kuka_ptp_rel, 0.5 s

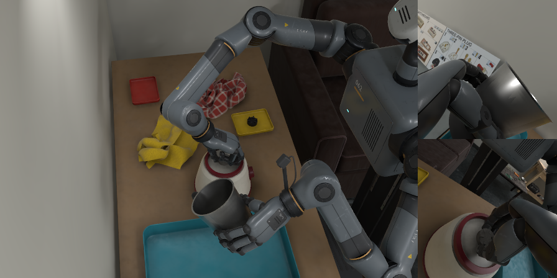R joints 101 39 -108 65 -32 94 48, 518 -42 158, 2 1 -100, -96 27 -1, 26, tips 17 26 123, 26 69 124, 6 68 123, -13 41 59. L joints 25 39 -5 133 19 -94 101, 590 244 310, 61 -49 -62, -62 -78 1, 90, tips 16 24 117, 27 -83 125, 6 -82 126, -16 -83 122. Torso joints 590. Camera 769 745 1241, -16 -62 -77, -97 24 1

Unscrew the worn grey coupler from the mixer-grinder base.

R: PTP_REL {A1 6.73, A2 -10.36, A3 -1.38, A4 -1.82, A5 -21.57, A6 12.62, A7 -46.19}
R: GRIP(11.2)
R: SET_thumb({thumb_x -0.7, thumb_y -2.1, thumb_z 1.0})
R: SET_index({index_x 0.0, index_y 1.6, index_z 1.7})
R: SET_middle({middle_x 0.0, middle_y 1.0, middle_z 0.2})
R: SET_ring({ring_x -0.2, ring_y 1.2, ring_z -1.0})
L: PTP_REL {A1 0.14, A2 0.01, A3 -0.01, A4 -0.06, A5 0.05, A6 -0.08, A7 0.00}
L: GRIP(75.7)
